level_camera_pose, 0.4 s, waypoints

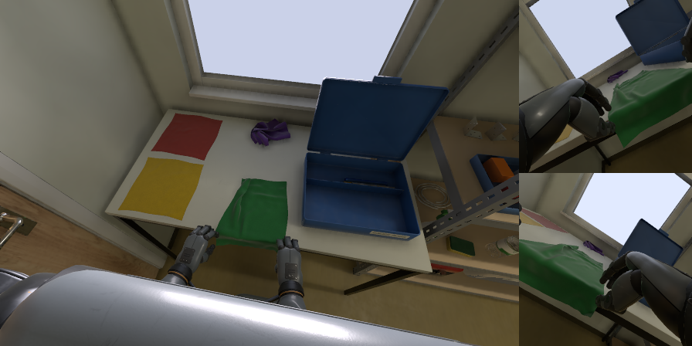R 66 724 189, -5 84 54, 14 -53 84, 23, tips 17 27 124, 25 66 125, 6 66 125, -14 66 121. L -153 725 219, 26 84 48, -14 53 -84, 22, tips 17 -27 123, 25 -66 125, 6 -66 124, -14 -66 121. Base. Head 10 56. Camera 1557, 0 83 56, 100 0 0
R517681297495584554514447584023t500500500i500500500m500500500r500500500 L462681305526584548486553416022t500500500i500500500m500500500r500500500 B500500500 E500500

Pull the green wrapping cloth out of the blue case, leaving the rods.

R518671298495588547515454588023t500499500 L459672307524588541485545412022t500501500
